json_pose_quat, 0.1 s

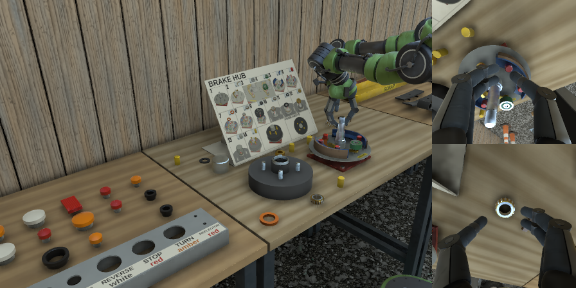R 539 -255 60, 0 0 -100, 17 -99 0, 57, tips 0 -38 145, 12 36 147, -12 36 146. L 449 -46 107, -2 -2 -100, -82 -57 2, 17, tips 0 19 146, 12 -16 146, -12 -15 146. Base. Camera 118 1201 618, 51 -75 -43, -84 -55 -5
{"right": {"position": [0.539, -0.255, 0.060], "rotation": [0.002, 0.996, 0.087, -0.001], "gripper": 0.057, "thumb": [0.000, -0.038, 0.145], "index": [0.012, 0.036, 0.147], "middle": [-0.012, 0.036, 0.146]}, "left": {"position": [0.449, -0.046, 0.107], "rotation": [0.011, 0.887, -0.462, -0.004], "gripper": 0.017, "thumb": [0.000, 0.019, 0.146], "index": [0.012, -0.016, 0.146], "middle": [-0.012, -0.015, 0.146]}, "base": [0.000, 0.000, 0.000]}

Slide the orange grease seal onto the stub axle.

{"right": {"position": [0.541, -0.255, 0.059], "gripper": 0.058, "index": [0.012, 0.037, 0.146], "middle": [-0.012, 0.037, 0.146]}, "left": {"position": [0.450, -0.045, 0.106], "rotation": [0.012, 0.887, -0.462, -0.005], "gripper": 0.016, "thumb": [0.000, 0.017, 0.145], "middle": [-0.012, -0.015, 0.147]}}
